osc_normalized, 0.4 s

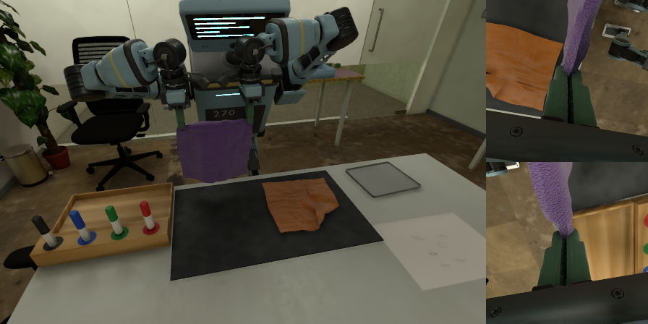R 407 -214 1028, 0 -1 -100, 100 0 0, 2. L 406 2 1029, 0 0 -100, -100 -1 0, 2. Base. Camera 1128 -147 1351, -82 14 -55, 18 98 -2

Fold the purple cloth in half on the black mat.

[0.025, -0.003, -0.081, 0.000, 0.000, 0.000, 0.92, 0.028, -0.001, -0.075, 0.000, 0.000, 0.000, 0.93, 0.000, 0.000, 0.000]
